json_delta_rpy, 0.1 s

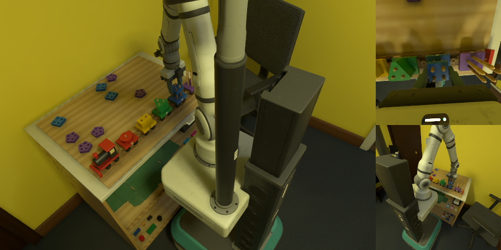R 395 -163 870, 0 0 -100, 0 -100 0, 49. Base. Camera -268 459 1620, 47 -48 -74, -77 -63 -9

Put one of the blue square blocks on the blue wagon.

{"arm": {"position": {"x": 0.0, "y": 0.0, "z": -8.8}, "grip": 0.36}}
